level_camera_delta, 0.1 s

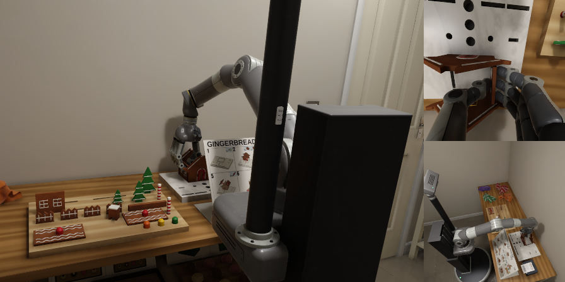R -79 507 1452, -6 100 -6, -89 -9 -46, 4, tips 0 -17 176, 30 11 179, 0 11 179, -30 11 178. Base. Camera 594, 2 26 96, 100 -7 0

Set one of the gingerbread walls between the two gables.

R500501500500500500509t500495500i500506500m500506500r500505500 B500500500
